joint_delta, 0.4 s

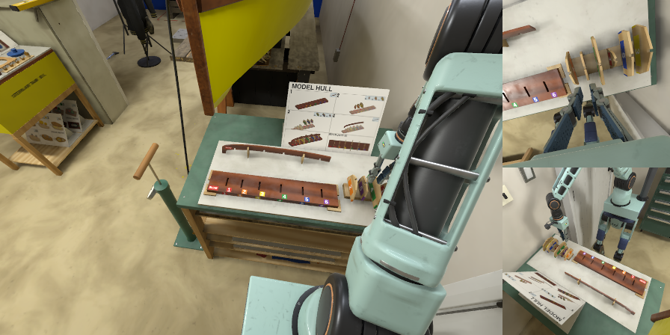R joints 11 38 -19 101 16 44 -38, 487 -210 174, 0 0 -100, 0 -100 0, 18. Torso joints 423. Base. Head 9 52. Camera -5 147 772, 61 10 -78, 15 -99 0

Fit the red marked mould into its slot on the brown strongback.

R582597511346505551455500 B500500500 E500500
